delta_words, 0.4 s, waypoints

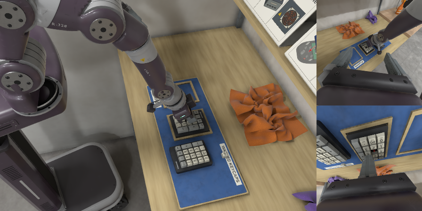R 117 764 529, 47 88 9, -19 0 98, 0. L -76 517 656, 71 53 -46, -54 -1 -84, 94. Base. Camera 1678, 0 79 61, 100 0 0

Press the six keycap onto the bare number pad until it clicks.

R down 11 tipaway 0 L right 0 tipaway 0 B500500500
